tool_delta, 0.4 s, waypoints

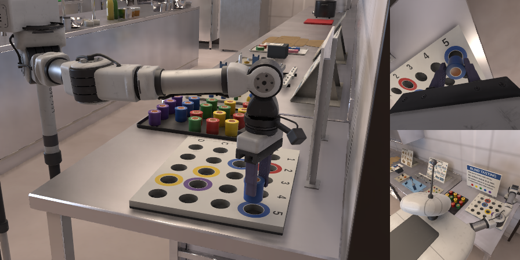R 134 409 797, 0 100 0, -59 0 -81, 41. Base. Camera 487, 1 34 94, 100 -2 0

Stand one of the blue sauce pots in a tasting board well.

R500499505500500500490 B499500500
